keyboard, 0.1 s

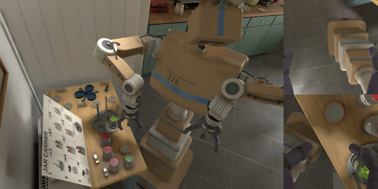R 15 835 573, -1 100 -9, -99 0 10, 64, tips 0 -41 146, 0 40 147. L 330 682 428, 0 100 0, -82 0 57, 126, tips 0 75 146, 0 -74 147. Base. Camera 955, 7 70 71, 99 -10 0

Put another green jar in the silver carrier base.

R> d4 f2 s22 k1 e3
